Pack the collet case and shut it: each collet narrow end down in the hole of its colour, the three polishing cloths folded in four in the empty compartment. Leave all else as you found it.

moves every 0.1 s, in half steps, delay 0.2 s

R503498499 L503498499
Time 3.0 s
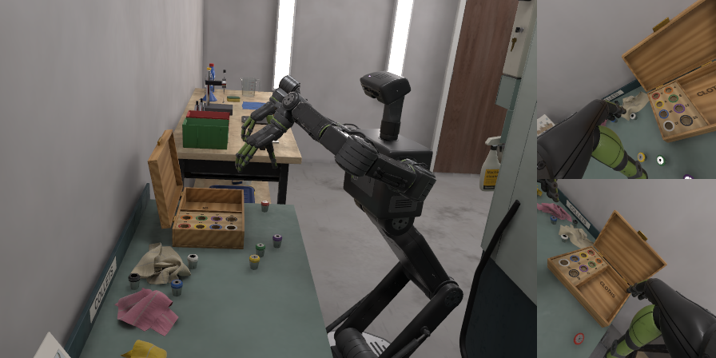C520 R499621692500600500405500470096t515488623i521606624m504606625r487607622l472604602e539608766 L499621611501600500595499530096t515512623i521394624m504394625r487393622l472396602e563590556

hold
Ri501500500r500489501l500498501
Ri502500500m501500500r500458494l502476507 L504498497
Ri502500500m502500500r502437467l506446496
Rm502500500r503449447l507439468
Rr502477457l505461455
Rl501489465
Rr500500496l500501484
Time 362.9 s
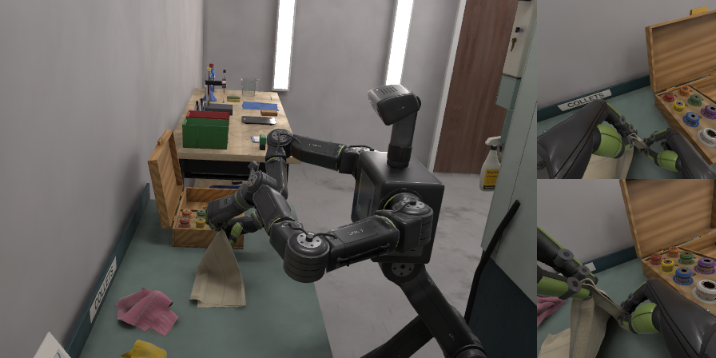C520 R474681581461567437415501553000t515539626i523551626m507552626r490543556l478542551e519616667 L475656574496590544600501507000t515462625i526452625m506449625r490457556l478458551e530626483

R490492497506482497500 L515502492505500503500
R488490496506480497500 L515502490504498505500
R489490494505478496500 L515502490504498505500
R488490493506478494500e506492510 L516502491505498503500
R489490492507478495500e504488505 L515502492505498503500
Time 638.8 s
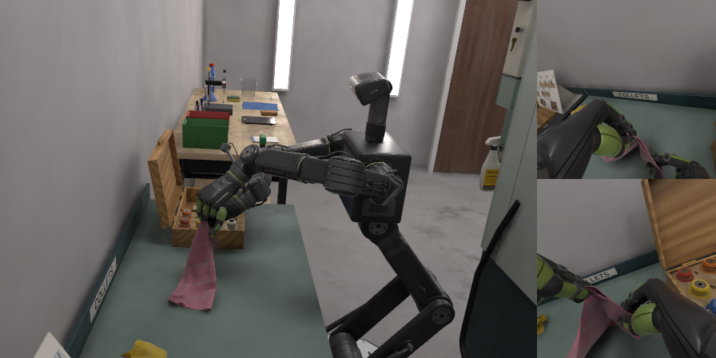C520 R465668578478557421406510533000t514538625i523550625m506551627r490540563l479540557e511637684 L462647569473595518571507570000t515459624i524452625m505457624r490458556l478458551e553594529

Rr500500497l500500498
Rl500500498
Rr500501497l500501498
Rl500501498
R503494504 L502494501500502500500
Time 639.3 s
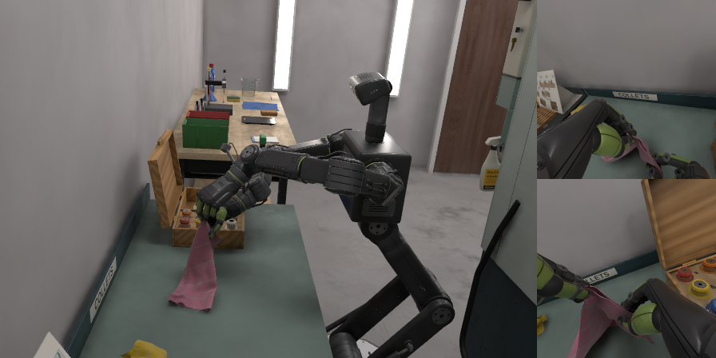C520 R465668578478557421406510533000t515538625i523549625m506551627r490540558l479541553e511637684 L462647569473595518571507570000t515459624i524452625m505457624r490458556l478458551e553594529

R501484503504498500500r500501499 L503486499502506501500
R498474504507494499500 L505480496505510503500
R498468504507494499500r499501499 L504476493506514506500
R497466505510494499500r499501499 L503474495506516506500
R497464505512494499500r499502499 L503472495507518504500
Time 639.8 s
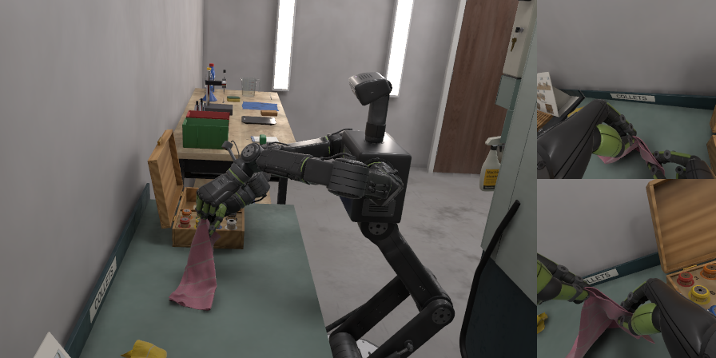C520 R464664579481560422405509531000t515538625i523549625m506551627r490542556l478542551e510633684 L462643567473594523576506565000t515459624i524452625m505457624r490458556l478458551e556596526

R497460505512492499500 L503470495507518504500
R497456505512492499500e497446496 L504468493506518506500
R499452506512492499500e500438496 L504464493506520506500e523506487
R499448506512492499500 L504464493508522507500e522504489
R498444508514492499500 L503462495508522507500
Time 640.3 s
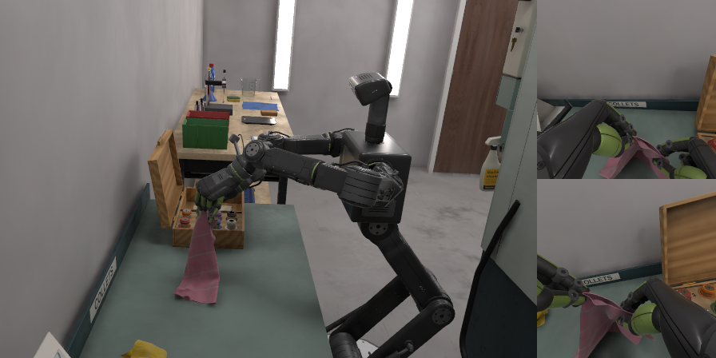C520 R463654580486569429403507525000t515538625i523549625m506551627r489543556l478542551e509621684 L463636566474591533586505551000t515459624i524452625m505457624r490458556l478458551e562598522

R497444510516490500500 L502462496507524504500
R499438511517488502500 L501458498505524503500
R501434512517488502500 L502458501504524502500
R502432513519488503500 L503456504502526501500
R501432514519488503500e517440489 L502456505502526501500
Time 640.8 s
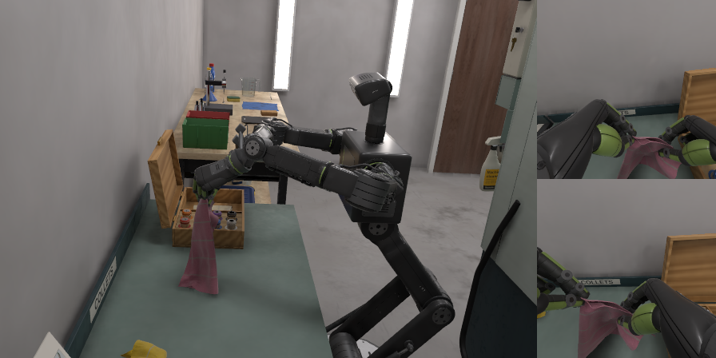C520 R462638582492579439401503516000t515538625i523549625m506551627r489543556l478542551e511609682 L463625565480588544595506531000t515459624i524452625m505457624r490458556l478458551e565599520

R500432516519488503500e520438488 L501456507502526501500
R502432517519488503500 L500458509502526501500
R502436517518488505500 L501458512502524501500
R501440519513490505500 L501460514499520502500
R502442522512492504500e517464493 L500462516499516502500
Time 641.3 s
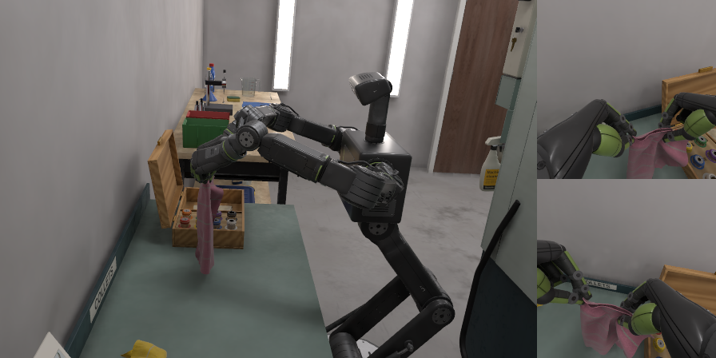C520 R462621586496588453400498505000t515538625i524549625m506551627r489543556l478542551e515595680 L463614566491586549600506508000t515458624i524452625m505457624r490458556l478458551e561597523

R501448523509492505500e517462498 L500462521497512501500
R502452522507494504500 L502464522496510503500
R501456523505494503500 L502466522496510503500
R502460522504494505500 L500470521496508503500
R502464522504494505500 L500472521496508503500
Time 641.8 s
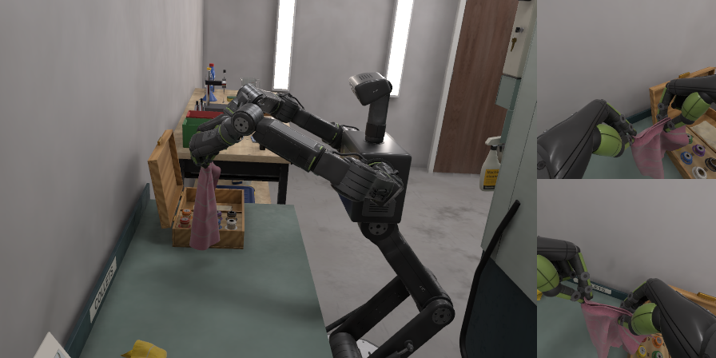C520 R461609591496592460400495498000t515538625i524549625m506551627r489543556l478542551e519587680 L463605570495587548600508496000t515458624i524452625m505457623r490458556l478458551e558595526

R503466520504494505500 L501474519496508503500
R502470517504496505500 L502476517497506501500
R502474517504496502500 L502478517497506501500
R502474517504496502500 L502478517496506503500
R501478514 L501482514
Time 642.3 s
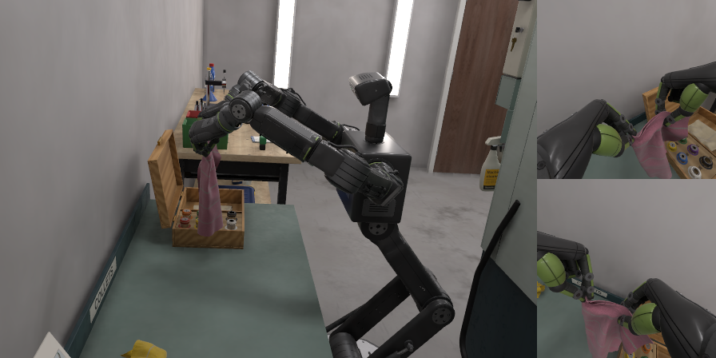C520 R461601596494593464401491493000t515538625i524550625m506551627r489543556l478542551e520583682 L462599575497589546599509489000t515458624i524452625m505457623r490458556l478458551e554591529

R502488508502498501500
L503496504500502500500
hold
hold
hold
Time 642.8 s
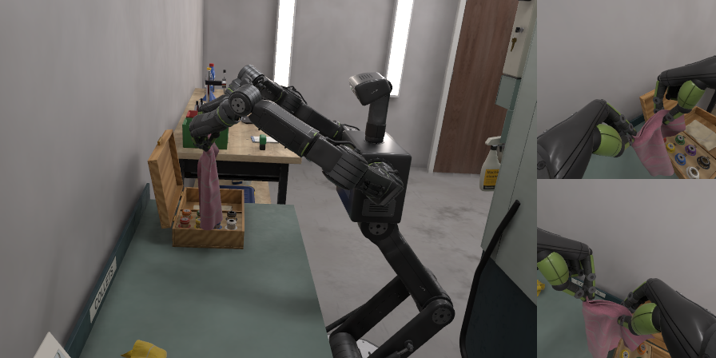C520 R461598597494594466401491491000t515538625i524550625m506550627r489543556l478542551e521582682 L462596577498589545599510486000t515458624i524452625m505457623r490458556l478458551e553590531

hold
hold
hold
R503498504
hold
